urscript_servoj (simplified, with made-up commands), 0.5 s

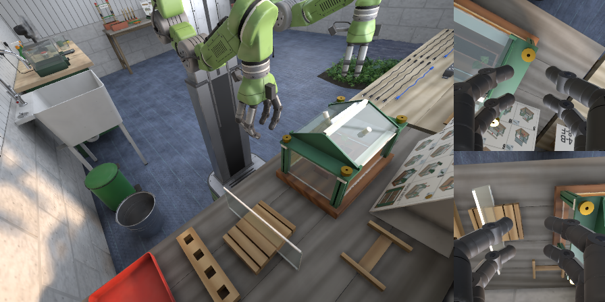R joints 2 -25 81 63 105 165 13, 457 -208 312, 0 0 -100, 0 100 0, 34, tips 18 -25 147, 18 24 147, -18 24 147, -18 -25 147. L joints 2 -27 84 60 71 -160 6, 456 212 311, 0 -1 -100, -46 89 0, 34, tips 18 25 147, 18 -25 147, -18 -25 147, -18 25 147. Torso joints 842. Base. Camera 803 -502 661, -65 34 -68, 59 79 -17
right: servoj([0.0334, -0.4389, 1.4087, 1.0962, 1.8260, 2.8813, 0.2228])
right: rq_move(187)
right: set_thumb([0.018, -0.025, 0.147])
right: set_index([0.018, 0.024, 0.147])
right: set_middle([-0.018, 0.024, 0.147])
right: set_ring([-0.018, -0.025, 0.147])
left: servoj([0.0334, -0.4777, 1.4747, 1.0442, 1.2313, -2.7883, 0.0979])
left: rq_move(187)
left: set_thumb([0.018, 0.025, 0.147])
left: set_index([0.018, -0.025, 0.147])
left: set_middle([-0.018, -0.025, 0.147])
left: set_ring([-0.018, 0.025, 0.147])
set_torso([0.842])
set_base([0.000, 0.000, 0.0000])

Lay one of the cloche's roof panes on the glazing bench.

right: servoj([0.0433, -0.4491, 1.4123, 1.1044, 1.8310, 2.8803, 0.2159])
right: rq_move(186)
right: set_index([0.018, 0.025, 0.147])
right: set_middle([-0.018, 0.025, 0.147])
left: servoj([0.0239, -0.4898, 1.4847, 1.0492, 1.2292, -2.7901, 0.1072])
left: rq_move(186)
set_base([0.036, 0.046, 0.0276])
